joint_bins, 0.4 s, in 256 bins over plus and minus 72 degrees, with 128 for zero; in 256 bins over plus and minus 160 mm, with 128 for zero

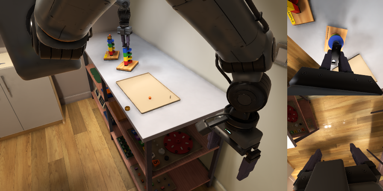R joints -14 124 -18 115 -46 17 120, 346 -524 259, 0 0 -100, 0 -100 0, 94. L joints 99 60 -125 62 -67 17 -42, 498 592 185, 1 -1 -100, 70 -71 1, 25. Torso joints 728. Base. Camera 23 -733 686, 34 75 -57, 90 -43 -3

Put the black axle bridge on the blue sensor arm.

128 128 128 128 128 128 128 255 126 127 128 127 130 128 128 0 128 128 128 128
